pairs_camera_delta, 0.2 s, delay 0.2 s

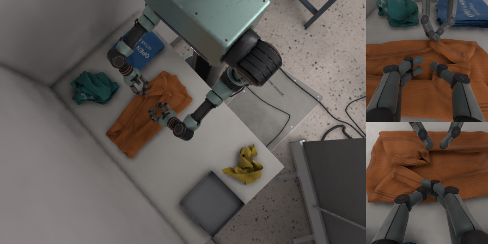R -191 -153 1296, 42 53 74, -70 71 -11, 0, tips 0 4 143, 12 -3 144, -12 7 148. L -136 -68 1275, -59 -47 66, 70 -70 13, 14, tips 0 15 146, 12 -16 146, -12 -16 146. Base. Camera 1322, 0 -10 -99

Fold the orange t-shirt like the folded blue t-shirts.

R: grip=+1 thumb thumb_x=+0 thumb_y=+22 thumb_z=-16 index index_x=+0 index_y=-17 index_z=-11 middle middle_x=+0 middle_y=-26 middle_z=-15 | L: position x=+10 y=+35 z=+6 rotation rx=-10.2 ry=+1.1 rz=-1.0 grip=+8 thumb thumb_x=+0 thumb_y=+5 thumb_z=+0 index index_x=+0 index_y=-4 index_z=+1 middle middle_x=+0 middle_y=-4 middle_z=+1
